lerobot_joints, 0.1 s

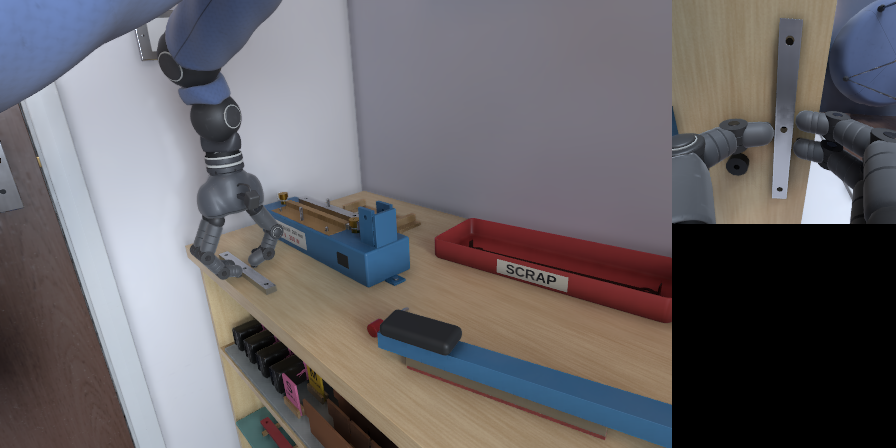R joints 119 10 -111 121 -62 17 23, 554 102 10, 0 0 -100, -100 5 0, 20, tips 0 -22 159, 15 21 160, -15 21 160. Torso joints 456. Camera 263 -570 339, 56 75 -35, 77 -62 -10
{"j1.pos": 119.3, "j2.pos": 9.5, "j3.pos": -110.6, "j4.pos": 120.8, "j5.pos": -62.3, "j6.pos": 17.0, "j7.pos": 23.1, "grip.pos": 13, "thumb_x.pos": 0.0, "thumb_y.pos": -21.9, "thumb_z.pos": 158.6, "index_x.pos": 15.2, "index_y.pos": 20.5, "index_z.pos": 160.1, "middle_x.pos": -15.2, "middle_y.pos": 20.8, "middle_z.pos": 159.6, "t1.pos": 456.4}

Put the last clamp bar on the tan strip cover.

{"j1.pos": 119.3, "j2.pos": 9.5, "j3.pos": -110.6, "j4.pos": 120.8, "j5.pos": -62.3, "j6.pos": 16.9, "j7.pos": 23.2, "grip.pos": 12, "thumb_x.pos": 0.0, "thumb_y.pos": -19.4, "thumb_z.pos": 158.6, "index_x.pos": 15.2, "index_y.pos": 18.4, "index_z.pos": 160.1, "middle_x.pos": -15.2, "middle_y.pos": 18.8, "middle_z.pos": 159.6, "t1.pos": 456.4}
